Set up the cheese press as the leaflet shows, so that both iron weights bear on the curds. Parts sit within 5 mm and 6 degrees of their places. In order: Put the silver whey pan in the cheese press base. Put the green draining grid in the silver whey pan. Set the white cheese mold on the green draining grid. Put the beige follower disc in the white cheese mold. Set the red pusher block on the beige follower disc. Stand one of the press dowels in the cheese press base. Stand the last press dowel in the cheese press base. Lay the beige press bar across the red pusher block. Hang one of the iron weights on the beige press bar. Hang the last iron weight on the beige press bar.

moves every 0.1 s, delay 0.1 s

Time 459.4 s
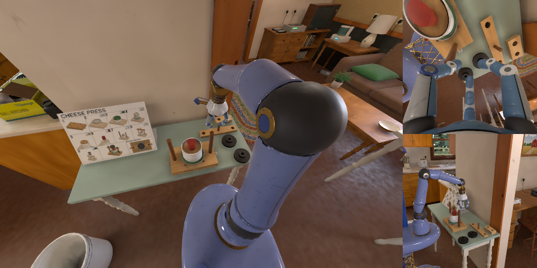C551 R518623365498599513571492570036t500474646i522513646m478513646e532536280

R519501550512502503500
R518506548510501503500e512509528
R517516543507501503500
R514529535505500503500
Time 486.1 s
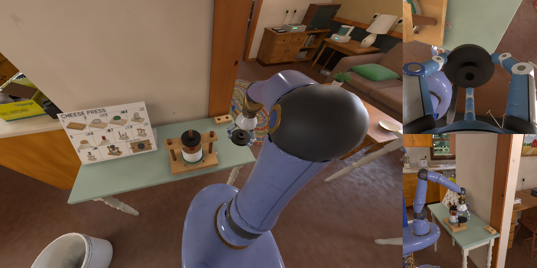C551 R547628349501600500600499504086t500448646i544525647m456525647e534535274

R471448499500494500500
R465452499499493501500
R457461499499491501500
R452469498500490500500
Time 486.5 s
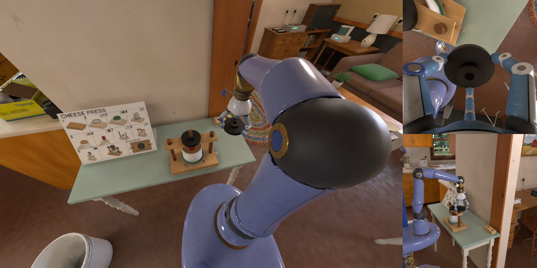C551 R532609349500600500599500514086t500448646i544525647m456526647e532535268

R446478497500489500500
R444486497500488501500
R443494498500488501500
R444498498500488501500
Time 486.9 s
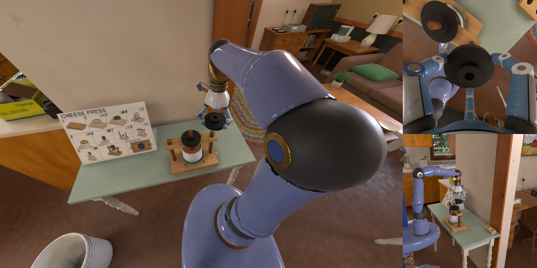C551 R512604348501600500596499529086t500448646i544525647m456525647e531535268

R448499497500489501500
R455499497500490501500
R469500498500493501500
R482501499500496501500
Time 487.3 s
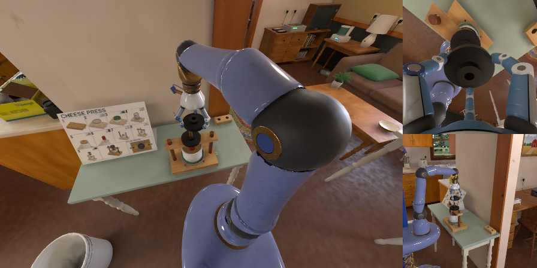C551 R490605347501600500590499544086t500448646i544525647m456525647e528535275

R492500500
hold
R501497500500500500500
hold
hold
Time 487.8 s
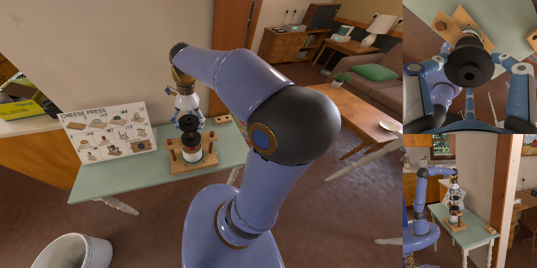C551 R488606347501600500589499546086t500448646i544525647m456525647e527536276

R501499499
R502501499
R502502499
R501502499
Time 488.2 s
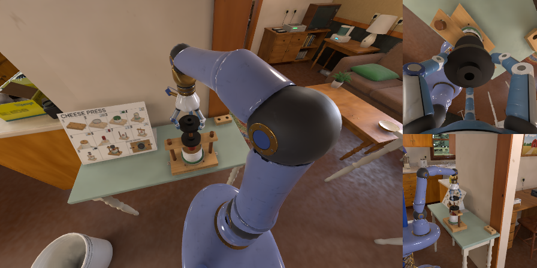C551 R488607347501600500589499546086t500448646i544525647m456525647e527536276

R500502499
R500503500
R500508500
R500512500
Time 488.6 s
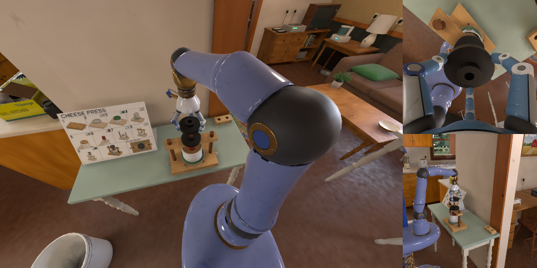C551 R488610347501600500589499546086t500448646i544525647m456525647e527536276

R501514499
R501514499
R500514499
R500514500
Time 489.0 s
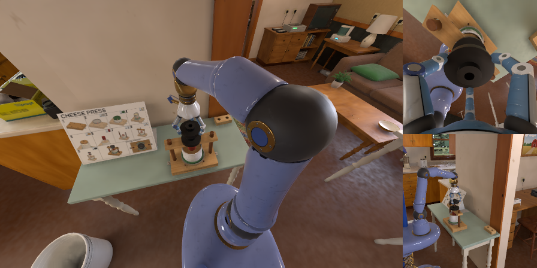C551 R489617347501600500589499546086t500448646i544525647m456525647e527536277

R500514500
R500513499
R500508499
R501503499
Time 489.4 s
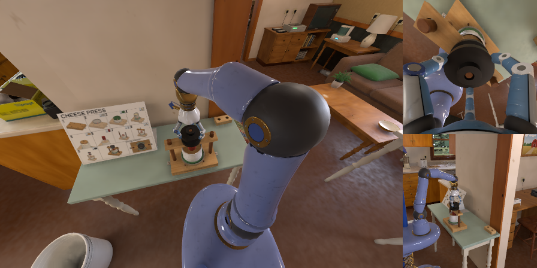C551 R488624346501600500589499545086t500448646i544525647m456525647e526536279

R501500500
R500498500
hold
hold
R500500500t500514499i481489497m519489497
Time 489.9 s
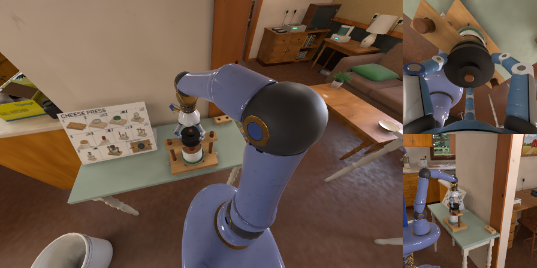C551 R488625347501600500589499546087t500447647i544525647m455526647e526536280

R500499500t500499500i500500501m500500501
Ri501500500m499500500
Rt500499500i501501500m499501500
Rt500499500i501501500m499501500
Rt500498500i502501500m499501500
Rt500492500i508505500m493504500
Rt500487500i512507500m489506500
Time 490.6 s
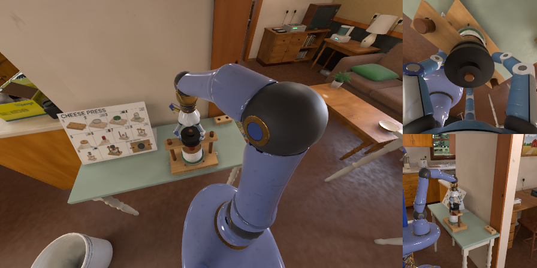C551 R488625347501600500589499546094t500444647i547527647m453527647e526536279

Rt500484500i515509500m486508500
Rt500483500i515509499m485509499
Rt500490500
Rt500495500
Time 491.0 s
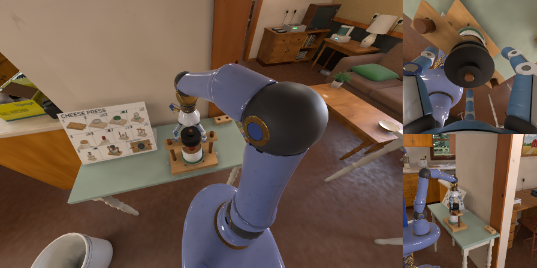C551 R488625347501600500589499546133t500424647i564537647m436537647e526536279

Rm498501500
hold
hold
hold
hold
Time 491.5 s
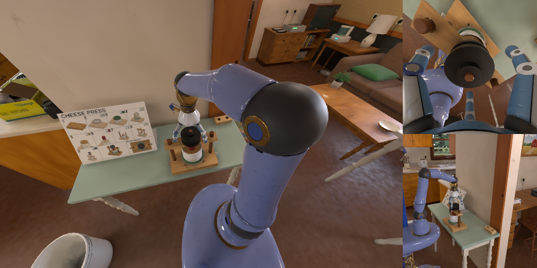C551 R488625347501600500589499546140t500422647i567539646m433539647e526536280

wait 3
R500496500
R501490500
R501478500
R502464500500501500500
R511459503503504501500
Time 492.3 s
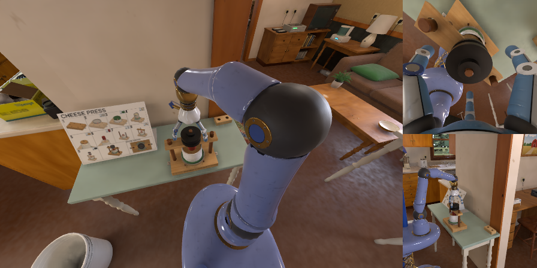C551 R489620347501600500589499546140t500422647i567539646m433539647e527536278

R526466507507508501500
R537473510511511502500
R541477510512512503500
R541479510512512504500
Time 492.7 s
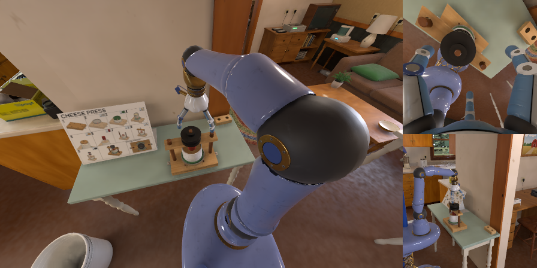C551 R500604350498599512594497534140t500422647i567539646m433539647e530535265

R540482511512512504500
R533485509510510503500e498501479
R522489506507507502500
R512494504504504501500
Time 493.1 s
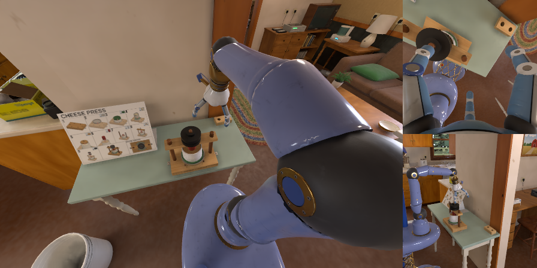C551 R515597355496596528598499518140t500422647i567539646m433539647e530535256

R505498502
hold
hold
hold
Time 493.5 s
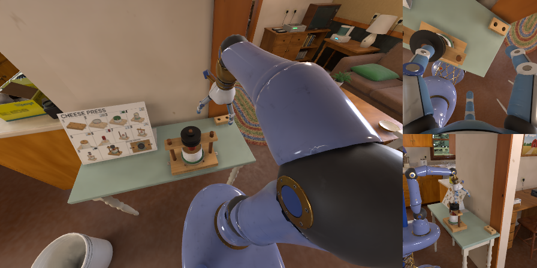C551 R517596355496595530599499516140t500422647i567539646m433539647e530535255

hold
hold
hold
hold
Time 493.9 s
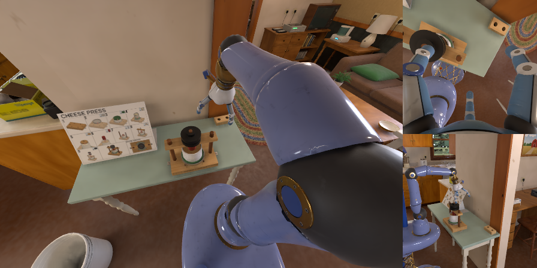C551 R517596355496595530599499516140t500422647i567539646m433539647e530535255

hold
hold
hold
hold
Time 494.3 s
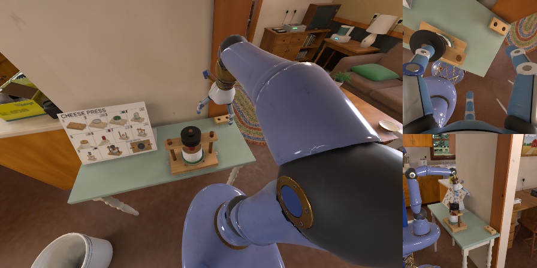C551 R517596355496595530599499516140t500422647i567539646m433539647e530535256

done
